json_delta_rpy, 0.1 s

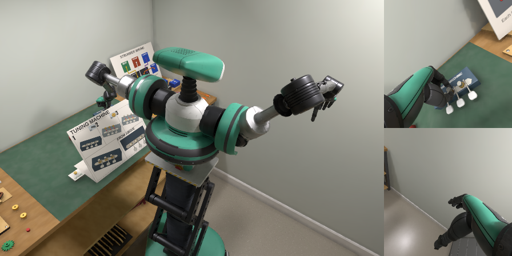R 391 -450 419, 0 0 -100, 100 0 0, 96, tips 15 -12 123, 21 106 124, 4 106 125, -13 107 122, -28 104 102. L 244 761 53, 0 7 -100, -18 -98 -7, 0, tips 15 -37 123, 17 -58 126, 6 -45 62, -10 -42 56, -22 -42 51. Base. Camera -763 -431 1092, 69 37 -62, 50 -86 5

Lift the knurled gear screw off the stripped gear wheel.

{"left": {"position": {"x": -0.5, "y": 0.7, "z": -1.1}, "rotation": {"roll": -0.5, "pitch": -0.1, "yaw": -1.0}, "thumb": {"thumb_x": 1.0, "thumb_y": 0.4, "thumb_z": 0.5}}}
